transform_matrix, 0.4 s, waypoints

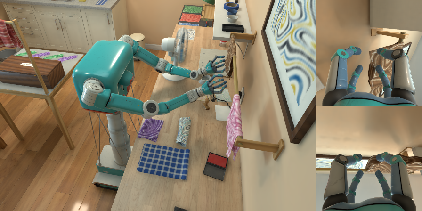R 709 -2 1230, 79 8 60, -43 77 46, 46, tips 0 -30 123, 30 0 123, 0 30 123, -30 0 123. L 721 216 1225, 79 0 61, -44 70 56, 50, tips 0 32 123, 32 0 123, 0 -31 124, -31 0 123. Base. Camera 560 -1078 2011, -15 71 -69, 98 20 -1
right matrix: 0.424 -0.433 0.795 0.709 0.630 0.772 0.085 -0.002 -0.650 0.465 0.601 1.230; gripper: 0.046; thumb: 0.000 -0.030 0.123; index: 0.030 0.000 0.123; middle: 0.000 0.030 0.123; ring: -0.030 0.000 0.123
left matrix: 0.432 -0.436 0.789 0.721 0.709 0.705 0.001 0.216 -0.557 0.560 0.614 1.225; gripper: 0.050; thumb: 0.000 0.032 0.123; index: 0.032 0.000 0.123; middle: 0.000 -0.031 0.124; ring: -0.031 0.000 0.123
base: 0.000 0.000 0.000

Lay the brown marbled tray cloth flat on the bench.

right matrix: 0.430 -0.438 0.789 0.714 0.626 0.775 0.089 -0.003 -0.651 0.456 0.608 1.252; gripper: 0.047; thumb: 0.000 -0.029 0.123; index: 0.029 0.000 0.123; middle: 0.000 0.029 0.123; ring: -0.029 0.000 0.123
left matrix: 0.433 -0.437 0.788 0.724 0.709 0.705 0.001 0.217 -0.556 0.559 0.615 1.243; thumb: 0.000 0.031 0.123; index: 0.031 0.000 0.123
